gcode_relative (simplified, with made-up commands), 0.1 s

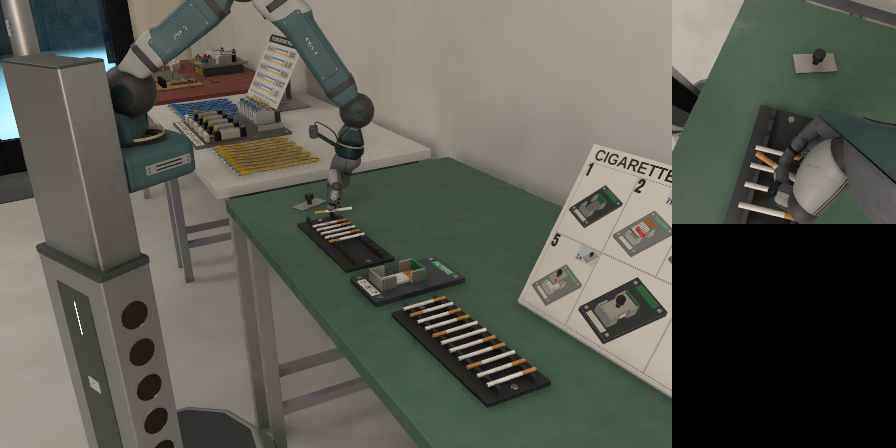R 308 -329 51, -59 -24 -77, 53 61 -59, 0, tips 18 37 106, 19 53 107, 6 44 69. Base. Camera -686 -1253 590, 68 62 -38, 66 -75 -6

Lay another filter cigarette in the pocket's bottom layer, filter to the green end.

G91 G1 X-6.2 Y-15.9 Z0.3 A-2.1 B-0.4 C-9.3 S0.0
